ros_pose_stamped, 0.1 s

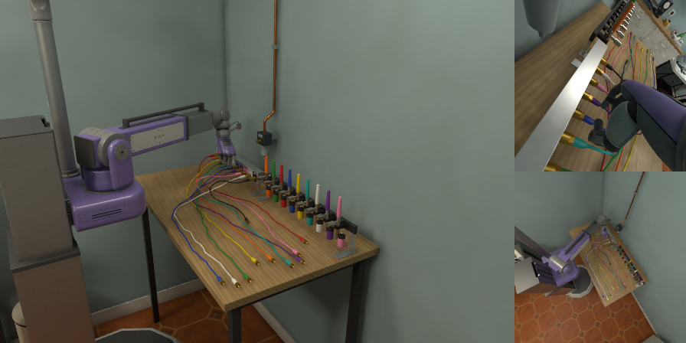R 611 199 94, 1 21 -98, -17 -96 -21, 6, tips 17 30 104, 18 68 105, 7 35 82, -8 29 71, -18 31 64. Base. Camera -190 -1332 742, 49 79 -36, 85 -53 0
pose: {position: {x: 0.6109, y: 0.1986, z: 0.0937}, orientation: {x: -0.991, y: 0.084, z: 0.004, w: 0.105}}
gripper: {position: 0.0064}
thumb: {thumb_x: 0.0170, thumb_y: 0.0298, thumb_z: 0.1043}
index: {index_x: 0.0177, index_y: 0.0678, index_z: 0.1053}
middle: {middle_x: 0.0068, middle_y: 0.0345, middle_z: 0.0816}
ring: {ring_x: -0.0081, ring_y: 0.0294, ring_z: 0.0711}
little: {little_x: -0.0181, little_y: 0.0308, little_z: 0.0644}
base: {forward: 0.0000, left: 0.0000, turn_left: 0.000}

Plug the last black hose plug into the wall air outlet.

pose: {position: {x: 0.5920, y: 0.1537, z: 0.1118}, orientation: {x: -0.981, y: 0.161, z: -0.008, w: 0.108}}
gripper: {position: 0.0057}
thumb: {thumb_x: 0.0171, thumb_y: 0.0301, thumb_z: 0.1041}
index: {index_x: 0.0177, index_y: 0.0663, index_z: 0.1051}
middle: {middle_x: 0.0058, middle_y: 0.0356, middle_z: 0.0858}
ring: {ring_x: -0.0082, ring_y: 0.0301, ring_z: 0.0738}
little: {little_x: -0.0170, little_y: 0.0309, little_z: 0.0676}
base: {forward: 0.0001, left: 0.0000, turn_left: 0.000}
